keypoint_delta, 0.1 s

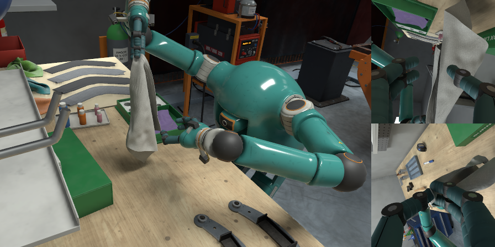R -112 278 822, 8 64 -76, -7 77 64, 0, tips 0 -4 144, 12 4 146, -12 6 146. L -2 476 772, -55 32 77, -76 19 -62, 41, tips 0 29 146, 12 -29 147, -12 -29 147. Base. Camera 654, 4 51 86, 100 -7 0

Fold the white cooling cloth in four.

R500500500t500508496i500493497m500492496 L500500500504499503497501497t500501500i500500500m500500500
